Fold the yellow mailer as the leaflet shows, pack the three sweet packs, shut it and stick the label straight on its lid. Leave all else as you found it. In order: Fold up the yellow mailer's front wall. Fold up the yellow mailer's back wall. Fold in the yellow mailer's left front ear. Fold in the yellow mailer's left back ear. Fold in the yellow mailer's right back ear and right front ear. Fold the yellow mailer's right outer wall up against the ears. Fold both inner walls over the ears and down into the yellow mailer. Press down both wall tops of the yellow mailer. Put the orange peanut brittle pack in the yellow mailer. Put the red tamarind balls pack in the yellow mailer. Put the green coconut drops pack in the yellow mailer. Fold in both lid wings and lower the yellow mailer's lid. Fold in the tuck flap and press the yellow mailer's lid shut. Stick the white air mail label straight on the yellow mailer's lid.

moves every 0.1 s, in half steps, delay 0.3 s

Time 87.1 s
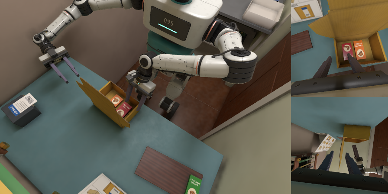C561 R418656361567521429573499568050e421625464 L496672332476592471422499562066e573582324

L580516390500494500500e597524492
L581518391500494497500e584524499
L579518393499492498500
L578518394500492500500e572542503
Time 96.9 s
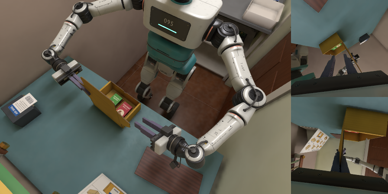C561 R444656341576521438563502578002e423626449 L501657306431542559427466440036e603618316

R507504510487500510500 L496496491512494503500
R501502504495500504500 L499500498
L499502498500500500500
hold
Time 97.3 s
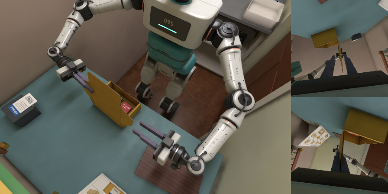C561 R447656344573521435562519576002e422627456 L499656301422521559438483424036e599626317

hold
L487494490498500501500
L472490479497500502500
L451488484497500502500
L439488498497500502500
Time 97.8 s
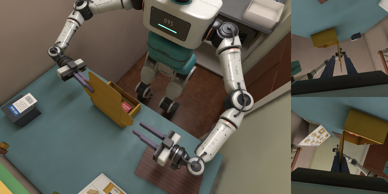C561 R447656344573520435562520576002e422627457 L499656300422520559438483424036e598626317

L453496528
L481504554e554494495
L505510564e579494495
L507508562e566504501
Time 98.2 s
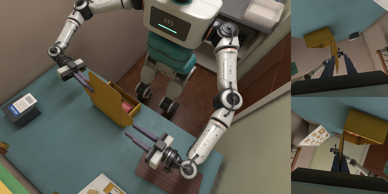C561 R447656344573520435562520576002e422627457 L490654298422520559438480424036e586626318

L478506561500500500500e526506501
L447502560
L433502558
L434498552
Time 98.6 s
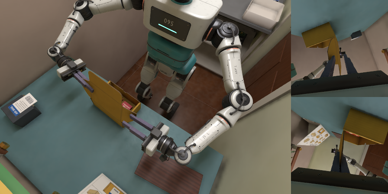C561 R447656345574520436561520577002e422627457 L488655310421520558439479424036e598626317

L450500543
L466500528
L484500512
hold
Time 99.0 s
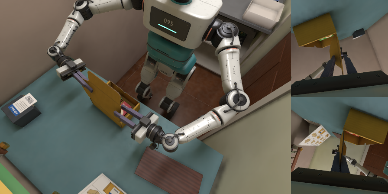C561 R446656345573520435562520576002e422627457 L476655321421520558438479424036e594627317

hold
L499500498500500500464
hold
hold
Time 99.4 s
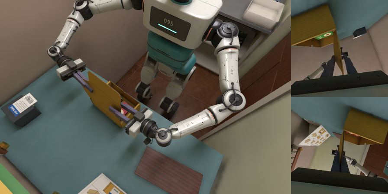C561 R446656345573520435562520576002e422627457 L472655325421520558438479424036e591627317

hold
hold
hold
hold
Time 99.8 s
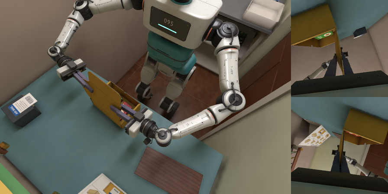C561 R446656344573520435562520576002e422627457 L471655325421520558438479424012e591627317

hold
R500502497498500501534
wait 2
R500502500
R500498500
hold
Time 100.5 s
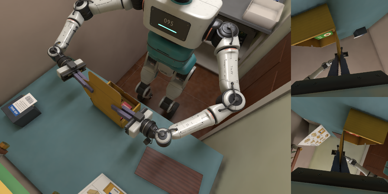C561 R446656344574520435561521576002e422627457 L472655325422520559438479425008e591627317

R492498506
R476498518
R455498536
R432498556
